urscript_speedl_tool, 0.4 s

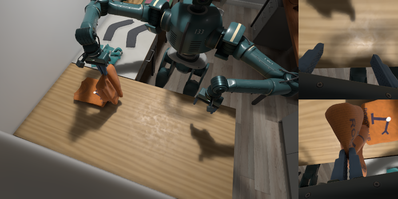R -226 594 502, 10 99 -4, -95 11 30, 6. L 305 722 372, 1 100 0, -83 1 56, 90. Base. Camera 1673, 1 87 50, 100 -1 0

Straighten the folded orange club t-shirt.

speedl(in_tool([0.000, -0.054, 0.020, 0.26, -0.01, 0.01]), a=5) # right
rq_move(238) # right
speedl(in_tool([0.000, 0.000, 0.000, 0.00, 0.00, 0.00]), a=5) # left
rq_move(46) # left
set_base([0.000, 0.000, 0.000])
